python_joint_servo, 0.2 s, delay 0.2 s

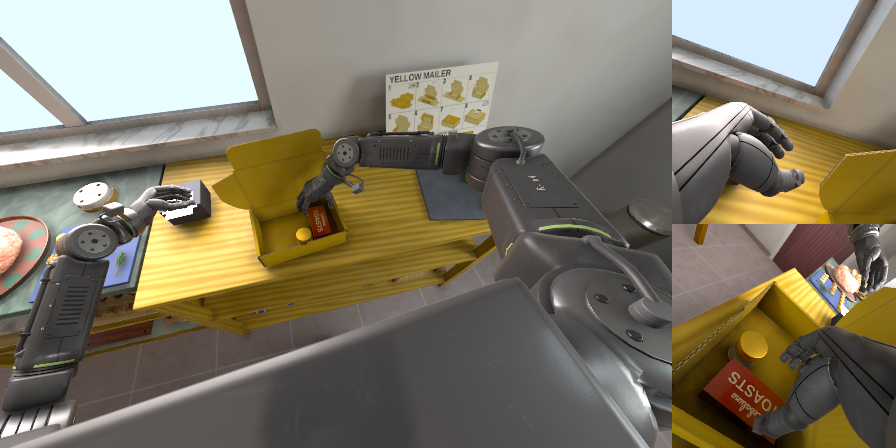R joints 74 39 -96 88 108 -48 -55, 501 -81 98, 1 0 -100, -2 100 0, 64, tips 13 1 104, 18 77 106, 3 77 105, -11 78 102, -23 79 90. L joints 12 43 -9 100 75 -40 40, 566 234 188, 22 -85 -47, -97 -25 0, 22, tips 13 -22 105, 18 -57 105, 3 -57 105, -11 -57 102, -23 -59 92. Torso joints 796. Base. Head -17 58. Camera 120 -19 632, 50 -15 -85, -29 -96 0
right.servo_j([1.295, 0.672, -1.677, 1.537, 1.885, -0.832, -0.953])
right.gripper.move(0.064)
right.move_thumb(0.013, 0.001, 0.104)
right.move_index(0.018, 0.077, 0.106)
right.move_middle(0.003, 0.077, 0.105)
right.move_ring(-0.011, 0.078, 0.102)
right.move_little(-0.023, 0.079, 0.090)
left.servo_j([0.201, 0.743, -0.159, 1.751, 1.314, -0.703, 0.693])
left.gripper.move(0.022)
left.move_thumb(0.013, -0.022, 0.105)
left.move_index(0.018, -0.057, 0.105)
left.move_middle(0.003, -0.057, 0.105)
left.move_ring(-0.011, -0.057, 0.102)
left.move_little(-0.023, -0.059, 0.092)
torso.move(0.796)
base.move(0.000, 0.000, 0.000)
head.move(-0.296, 1.013)

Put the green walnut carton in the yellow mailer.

right.servo_j([1.293, 0.676, -1.677, 1.540, 1.885, -0.832, -0.954])
right.move_thumb(0.012, 0.000, 0.104)
right.move_little(-0.022, 0.078, 0.090)
left.move_ring(-0.011, -0.057, 0.103)
head.move(-0.298, 1.011)
